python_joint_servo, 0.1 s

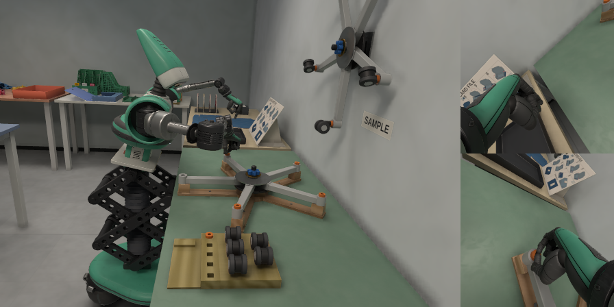R joints 102 41 -93 124 72 -53 27, 416 31 85, 0 1 -100, 47 88 1, 0, tips 18 39 103, 20 54 103, 6 43 72, -10 40 64, -21 39 58. L joints 88 95 -59 116 89 -69 17, 481 398 206, 0 0 -100, -99 10 0, 0, tips 21 -44 80, 18 -48 125, 6 -44 74, -10 -40 66, -22 -39 60. Torso joints 170. Base. Camera 276 -1485 590, 9 95 -31, 100 -8 6
right.servo_j([1.780, 0.718, -1.626, 2.168, 1.249, -0.923, 0.475])
right.gripper.move(0.000)
right.move_thumb(0.018, 0.039, 0.103)
right.move_index(0.020, 0.054, 0.103)
right.move_middle(0.006, 0.043, 0.072)
right.move_ring(-0.010, 0.040, 0.064)
right.move_little(-0.021, 0.039, 0.058)
left.servo_j([1.541, 1.667, -1.032, 2.019, 1.547, -1.198, 0.290])
left.gripper.move(0.000)
left.move_thumb(0.021, -0.044, 0.080)
left.move_index(0.018, -0.048, 0.125)
left.move_middle(0.006, -0.044, 0.074)
left.move_ring(-0.010, -0.040, 0.066)
left.move_little(-0.022, -0.039, 0.060)
torso.move(0.170)
base.move(0.000, 0.000, 0.000)

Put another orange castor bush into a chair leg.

right.servo_j([1.816, 0.720, -1.587, 2.175, 1.313, -0.966, 0.464])
right.move_thumb(0.018, 0.037, 0.105)
right.move_index(0.019, 0.058, 0.107)
right.move_middle(0.006, 0.044, 0.072)
right.move_ring(-0.010, 0.041, 0.063)
right.move_little(-0.021, 0.039, 0.057)
left.servo_j([1.543, 1.669, -1.030, 2.021, 1.550, -1.199, 0.290])
left.move_thumb(0.021, -0.045, 0.080)
left.move_middle(0.007, -0.044, 0.074)
left.move_ring(-0.010, -0.040, 0.067)
left.move_little(-0.022, -0.038, 0.060)
